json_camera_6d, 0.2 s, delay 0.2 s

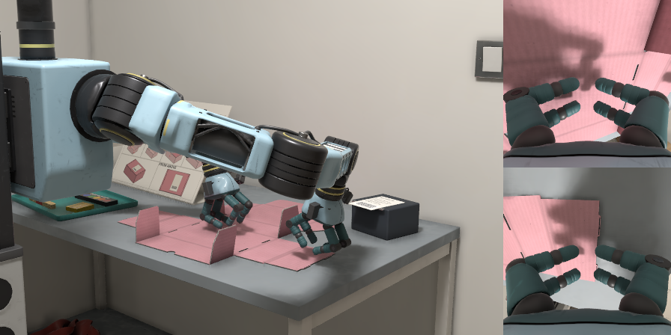R 130 177 1442, -20 91 36, 75 38 -55, 18, tips 19 -17 109, 19 17 110, -19 17 109, -19 -17 109. L -48 146 1628, 26 97 -3, 73 -21 -65, 18, tips 19 17 109, 19 -17 110, -19 -17 109, -19 17 109. Base. Camera 485, 0 -98 -20
{"right": {"position": [0.130, 0.177, 1.442], "rotation": [0.637, -0.160, 0.754, 0.745, 0.377, -0.550], "gripper": 0.018, "thumb": [0.019, -0.017, 0.109], "index": [0.019, 0.017, 0.110], "middle": [-0.019, 0.017, 0.109], "ring": [-0.019, -0.017, 0.109]}, "left": {"position": [-0.048, 0.146, 1.628], "rotation": [0.638, -0.149, 0.755, 0.725, -0.213, -0.655], "gripper": 0.018, "thumb": [0.019, 0.017, 0.109], "index": [0.019, -0.017, 0.110], "middle": [-0.019, -0.017, 0.109], "ring": [-0.019, 0.017, 0.109]}, "base": [0.000, 0.000, 0.000]}

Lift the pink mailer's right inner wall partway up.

{"right": {"position": [0.131, 0.198, 1.446], "rotation": [0.637, -0.156, 0.755, 0.744, 0.381, -0.549], "gripper": 0.018, "thumb": [0.019, -0.017, 0.109], "index": [0.019, 0.017, 0.110], "middle": [-0.019, 0.016, 0.109], "ring": [-0.019, -0.017, 0.109]}, "left": {"position": [-0.048, 0.163, 1.630], "rotation": [0.638, -0.160, 0.753, 0.723, -0.213, -0.658], "gripper": 0.018, "thumb": [0.019, 0.017, 0.108], "index": [0.019, -0.016, 0.109], "middle": [-0.019, -0.016, 0.110], "ring": [-0.019, 0.017, 0.109]}, "base": [0.000, 0.000, 0.000]}
